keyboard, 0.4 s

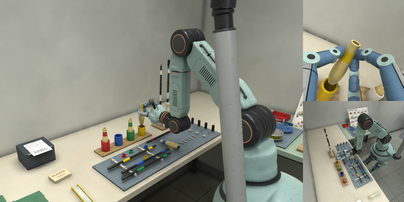R -37 457 1196, -64 2 76, 76 1 64, 11, tips 0 -24 147, 8 4 145, -6 5 145. Base. Camera 603, 0 33 94, 100 -1 0

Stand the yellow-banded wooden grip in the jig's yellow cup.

> d1 f26 w1 x11
